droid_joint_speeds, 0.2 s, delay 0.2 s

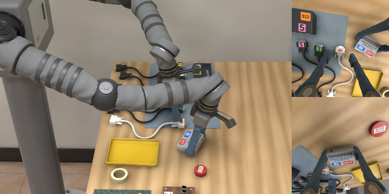R joints 68 18 -61 42 109 -119 -98, 649 -220 22, -20 9 -98, -37 -93 -1, 89. L joints 85 -3 -100 67 -127 90 -135, 584 -107 68, 17 0 -99, -2 -100 0, 62. Camera 615 -1482 1126, -8 81 -59, 100 8 -4

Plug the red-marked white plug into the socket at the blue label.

[0.00, 0.00, 0.00, 0.01, 0.00, 0.00, 0.01, 0.36, -0.15, -0.05, -0.06, -0.16, -0.03, -0.15, 0.00, 0.50]
